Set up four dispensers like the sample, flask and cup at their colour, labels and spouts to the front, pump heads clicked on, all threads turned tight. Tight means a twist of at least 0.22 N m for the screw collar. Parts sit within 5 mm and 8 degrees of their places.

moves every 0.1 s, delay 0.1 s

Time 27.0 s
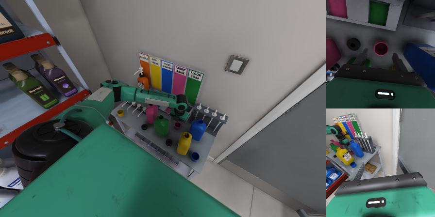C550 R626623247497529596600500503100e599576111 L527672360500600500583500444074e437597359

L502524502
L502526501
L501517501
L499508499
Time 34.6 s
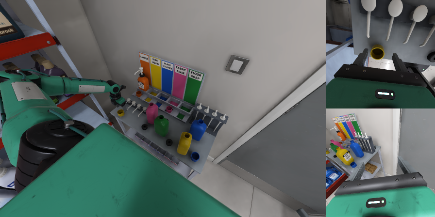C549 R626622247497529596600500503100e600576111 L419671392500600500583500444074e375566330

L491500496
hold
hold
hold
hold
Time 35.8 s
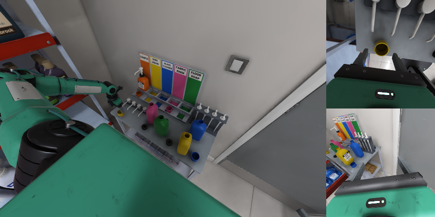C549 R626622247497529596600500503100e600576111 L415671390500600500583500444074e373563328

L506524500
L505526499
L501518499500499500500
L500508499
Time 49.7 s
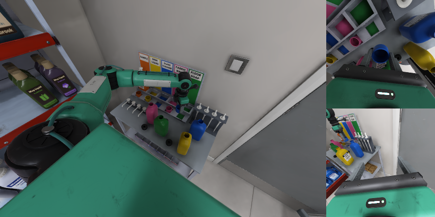C550 R626622247497529596600500503100e599576111 L528642369500600500524500403049e436581364

L467511543501496500500
L466511542501496500500e480496496
L464511541501496500500e482496496
L464510540501496500500e484497496
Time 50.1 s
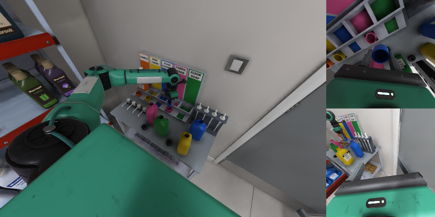C550 R626622247497529596600500503100e599576111 L513648389500600500531500405049e426580362

L463511539500496500500
L463512539500495500500
L465518537500495500500
L469526533501495500500
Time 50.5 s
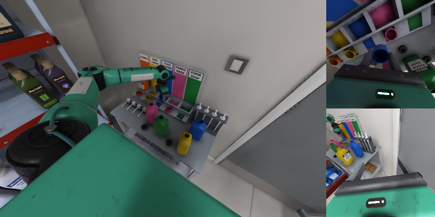C550 R626622247497529596600500503100e599576111 L498653406500600499537499407049e420580360

L478535523501495500500
L487540514501496500500
L493536506500497500500e511513500
L497527501500498500500
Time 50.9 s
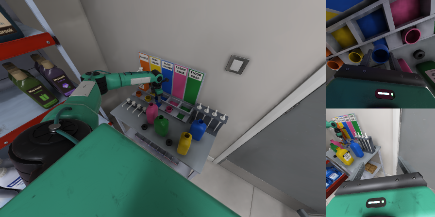C550 R626622247497529596600500503100e599576110 L490668415500600499542499409049e421585359

L500514499
L500507498501499500500
hold
hold
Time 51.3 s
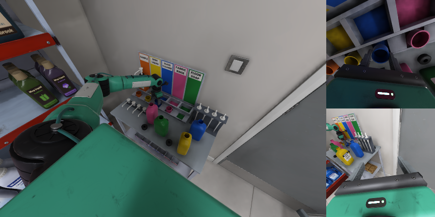C550 R626623247497529596600500503100e599576111 L489675415500600500544500410049e423588358

hold
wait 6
L502504498
L503508497
L503509498
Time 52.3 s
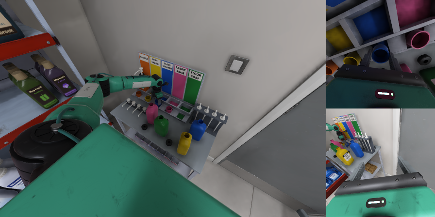C550 R626623247497529596600500503100e599576111 L490675415500600500544500410049e423588358

L500507499
L499507499
L499506499
L500504499
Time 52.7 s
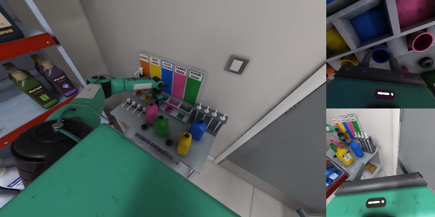C550 R626623247497529596600500503100e599576111 L490679414500600500544500410049e425590358

hold
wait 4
R500499499499500500500
R502499499498499499500
R504499499497498498500
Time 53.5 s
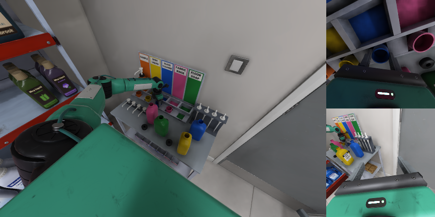C549 R626623247497530595600500503100e600576111 L491680415500600500544500410049e425591358

R505499500496498497500
R507499501495497496500
R507498502495496495500
R508498504494495495500
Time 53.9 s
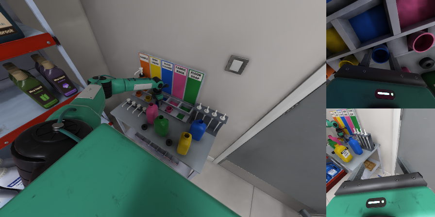C549 R628623247495535593600496506100e605570113 L491680415500600500544500410049e425591358

R507498507494495495500
R505498512494494495500
R503498516494493495500
R500498520495492495500
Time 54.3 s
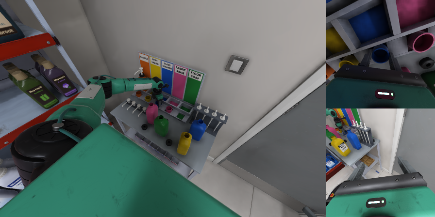C549 R631622250491544590598490515100e615561118 L490680415500600500544500410049e425591358

R497499524496491496500
R493500528497491497500e535490533 Le501501500
R488501531498491498500e534494537
R483502534499491499500e531501537
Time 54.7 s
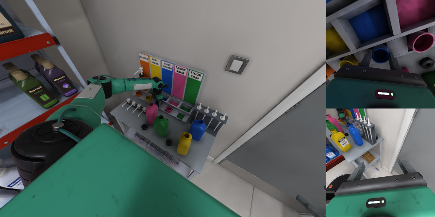C550 R631622259484550585596486526100e629555130 L490680414500600500544500410049e425591358

R480502535501491500500e529509537
R477502535502492502500
R475501535502493503500
R474501534503494504500e519523534 Le501501500
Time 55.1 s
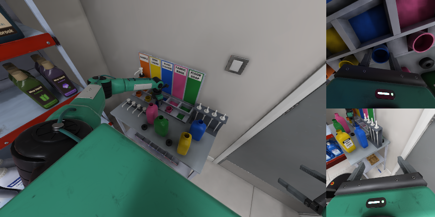C550 R623623275472550582591486540100e641558144 L490680414500600500544500410049e425591358

R473501532504495505500e514529530
R473501529504496507500e511532527
R474499528505497507500e508532525
R478498524505498506500e505529521
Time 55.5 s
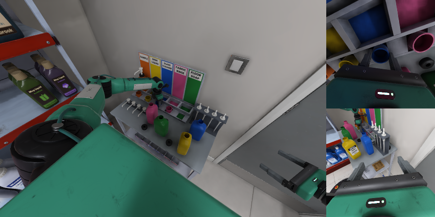C550 R613624287463545582589490545100e647568157 L490680414500600500544500410049e425590358

R480498519504499506500e501530517
R484498516503500506500
R487498513503500506500
R490498510503500504500e498520508
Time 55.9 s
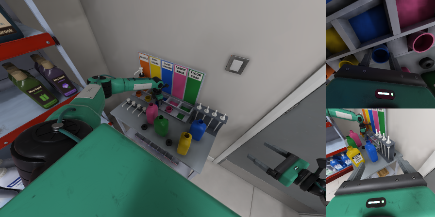C550 R605623296457536583588496547100e648579163 L490680414500600500544500410049e425590358

R492498507502500503500e497518505
R495498505502501502500e498512504
R498498502501501502500
R498500500500500501500
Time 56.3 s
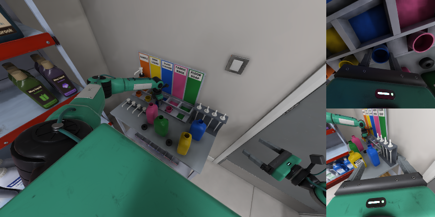C550 R601623301456530584588499547100e647586166 L490679414500600500544500410049e425590358

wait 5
R500499499
hold
hold
L499500499500500500513
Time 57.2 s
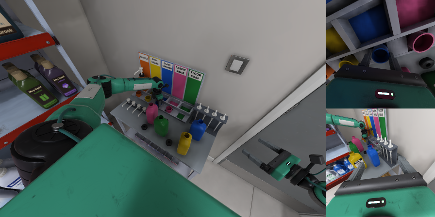C550 R601623301455530584588500547100e647586166 L490679414500600500544500410049e425590358

hold
hold
hold
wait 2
L500497500
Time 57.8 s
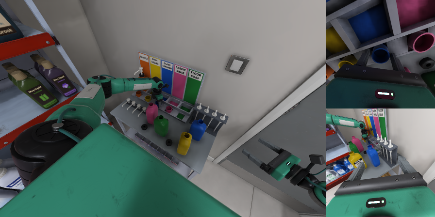C550 R601623301455530584588500547100e647586166 L490680414500600500544500410062e424590358

L500491500
L500485499
L499484499
L499486499
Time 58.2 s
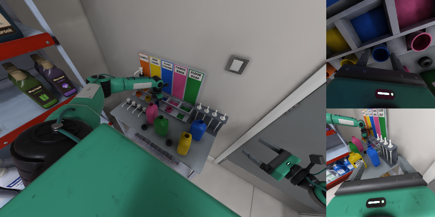C550 R601623301455530584588500547100e647586166 L490677414500600500544500410062e424589358

L500491499
L500496499
hold
hold
L498499499
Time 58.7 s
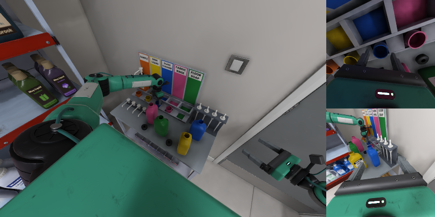C550 R601623301455530584588500547100e647586166 L490673414500600500544500410062e422588358

L496499499 B500500498
L493499499500499500500 B500500496
L490499499 B500500493
R500500499 L487499499500498500500 B500500491
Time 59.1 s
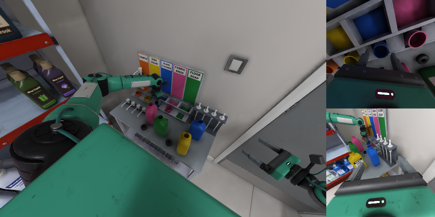C550 R601623301455530584588500547100e647586166 L489673414500600500545500411062e421587358

L484499499500497500500 B500500489
L480499498500497500500 B500500486
L477499498500497500500 B500500484
L475499497500496500500 B500500482
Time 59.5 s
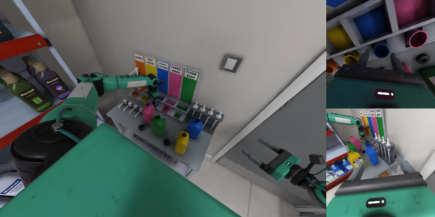C550 R601623301455530584588500547100e647586167 L481673414500600500548500412062e416587356

L472499497500496500500 B500500480
L470499496500496500500 B500500479
L469499495500495500500e481491493 B500500478
L468499494500495500500 B500500477
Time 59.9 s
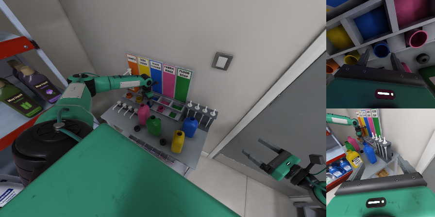C550 R601623301455530584588500547100e647586167 L470673413500600500553500415062e407585352

L467499494500495500500 B500500475
L466500493500495500500 B500500475
L466499493500495500500 B500500476
L467499492500495500500 B500500476
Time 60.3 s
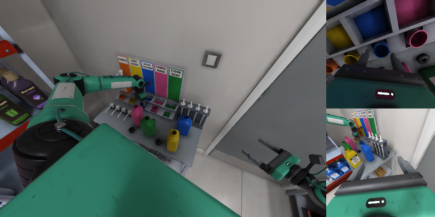C550 R601623301455530584588500547100e648586167 L456673410500600500559500420062e398581348

L468499491500495500500 B500500476
L469499492500496500500 B500500477
L470499492500496500500 B500500478
L472499491500496500500 B500500479
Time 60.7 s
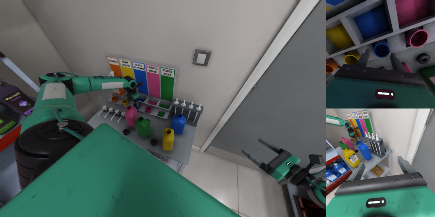C550 R601623301455530584588500547100e647586166 L445673407500600500564500423062e391578344

L475499491500496500500 B500500480
L477499492500496500500 B500500482
L479499492500497500500 B500500484
L482499493500497500500 B500500487
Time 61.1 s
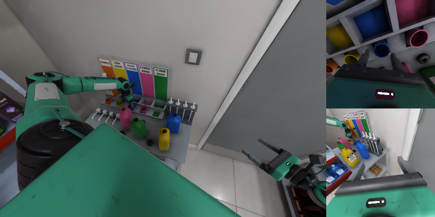C550 R601623301455530584588500547100e647586166 L434673404500600500568500427062e385574339

L485499494 B500500489
L489499495500498500500 B500500491
L492499497 B500500494
L496499498 B500500497
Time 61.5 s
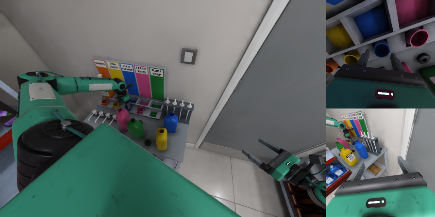C550 R601623301455530584588500547100e647586166 L427673402500600500571500430062e381572336

hold
hold
hold
R488505508500496500500 L514491496500504500500
R474512518500491500500 L529482492500508500474
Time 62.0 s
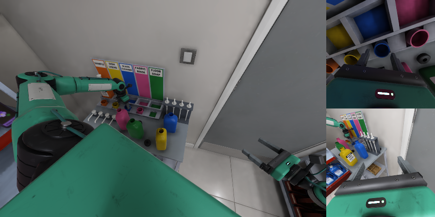C550 R601623301455530584588500547100e647586166 L426673402500600500571500430062e381571336

R464518526500487500500 L541476490500511500500
R461520529500486500500 L546474489500513500500
R458520530500485500500 L549471489500513500500
R457520529500485500500 L548471489500513500500
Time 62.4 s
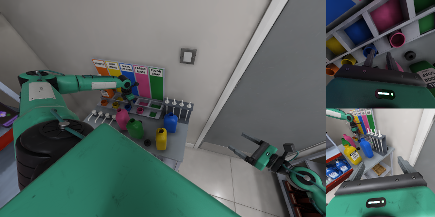C550 R588630311442530576580500560100e647599181 L442665398500600500560500420036e383572338

R458520529500485500500 L548471488500513500500
R459520529500485500500 L548471488500514500500
R459521529500485500500e481525554 L549472488500514500500e522503517
R459521529500485500500 L548472488500513500500
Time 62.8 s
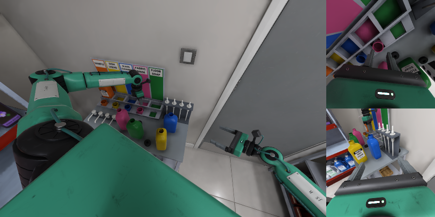C550 R572637322429529564567500575100e641613202 L459655394500600500546500411036e388573342

R459520529500486499500 L548471488500513500500
R459520529500486499500 L548471488500514500500
R459520529500485500500 L548471488500514500500
R460520529500485500500 L548472488500513500500
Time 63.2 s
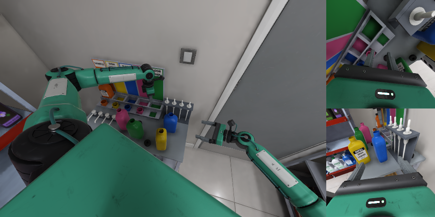C550 R555646335417530547549500587100e630622224 L479643390500600500528500404036e399575350

R462519528500486499500 L547473488500513500500
R465518526500487499500 L544475488500512500500e537497518
R471514520500490500500 L536478490500510500500e531497514
R478510514500493500500 L527483492500507500500e524498510
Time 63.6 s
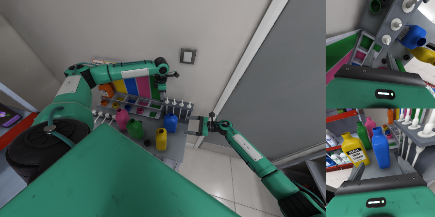C550 R536656348408529526527500596100e614625245 L501631385500600500507500400036e413575357

R489505507500496499500 L514491495
L505496497500501500500
R501499499
hold
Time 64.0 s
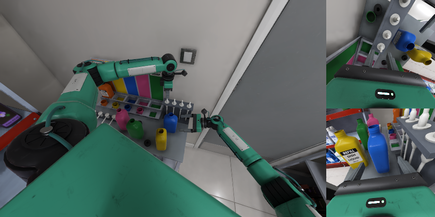C550 R530658353406529519520500598100e607625253 L508627383500600500500500400036e419574360

hold
hold
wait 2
R502499499 L501499498
hold
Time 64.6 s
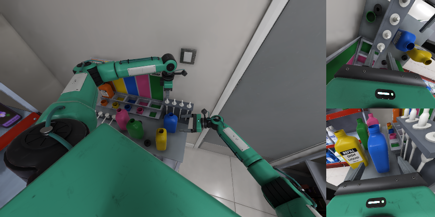C550 R530658353406530519520500598100e607625253 L508627383500600500500500400036e419574360

hold
R500499498
hold
L500501499
L498511498
L497521498500500499500
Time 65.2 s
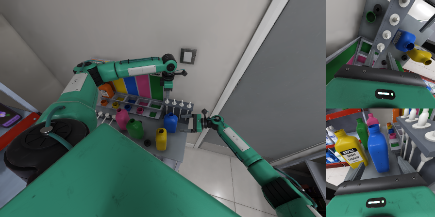C550 R531659353406530519520500598100e608625253 L508627383500600500500500400036e419574360

L497525498
L498523499
L499517498
L501511498
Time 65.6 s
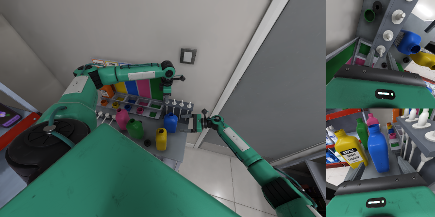C550 R531659353406530519520500598100e608625253 L507637383500600500500500400036e418578358

L501505498
hold
hold
L500499499501500500473
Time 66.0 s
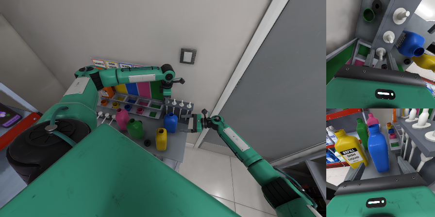C550 R531659353406530519520500598100e608625253 L507640383500600500500500400036e418579358

hold
hold
hold
R498499499 L500498498
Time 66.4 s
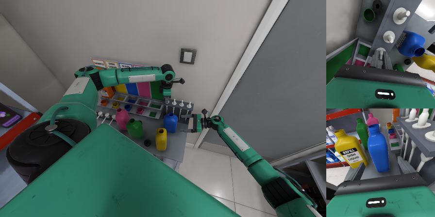C550 R531659353406530519520500598100e608625253 L507640383501600500500500400013e418579358

R484501500 L500497498
R469503501 L500493499
R459507504 L500480499
R460510506 L500466499
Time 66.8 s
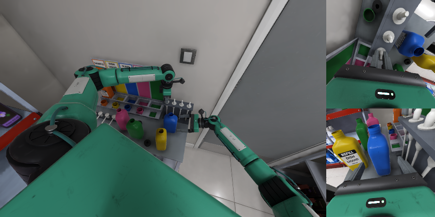C550 R524659353406530519520500598100e604626255 L507639383500600500500500400013e418579358

R467509505 L500455499
R478506503501500501460 L500451499e504480505
R489502500501500501460 L501450498
R497500499500501500472 L501450498
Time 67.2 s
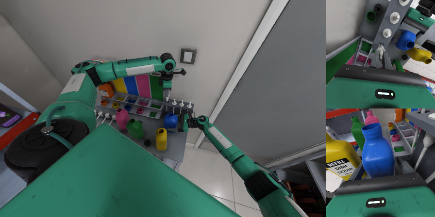C550 R512663355406530519520500598096e595628259 L507626383501600501500501400013e418573359

L501450498
L501450499
L501450499
R500499499500500500495 L504451500e511480505
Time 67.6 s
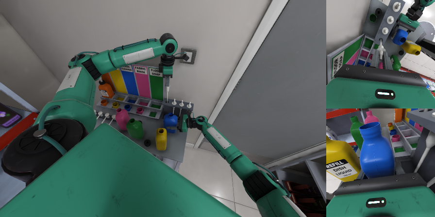C550 R510664356406529519520500598062e594628259 L508605383501600501500501400013e419566361

L513460501501500500500e516474507
L524472503502500500500e523477507
R501499498 L536492504503500500500
L545510505503500500500
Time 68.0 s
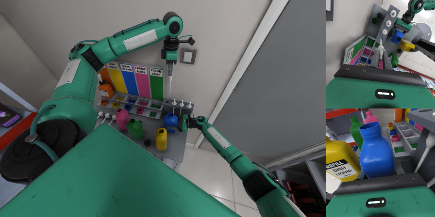C550 R510664356406529519521501598062e594628259 L513586384501600501500501400013e426557363

L548524506502500499500
L546529506502500499500
L539537505503500499500
L532544503503500499500
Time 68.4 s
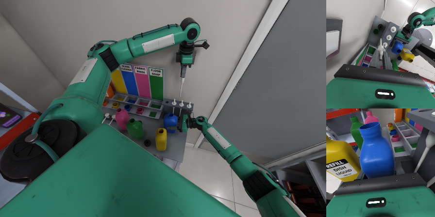C550 R510664356406529519520501598062e594629259 L529592387501600504500504400013e442559366

L522550502e517519500
L513553501502500499500
L506553500502500499500
L502549499502500499500e502530496
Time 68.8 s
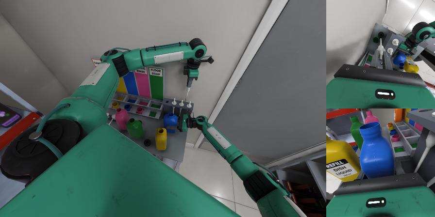C550 R510663356406529519520501598062e595628259 L541611389501600507500507400013e450566366

L500540498
L500528498501501499500
L501515499
L500506499501500500500
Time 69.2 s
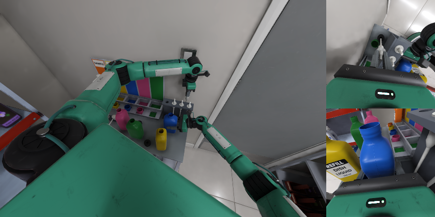C550 R510664356406529519521501598062e594628259 L542632389503600509500509400013e450576365

hold
L500499498
hold
hold
hold
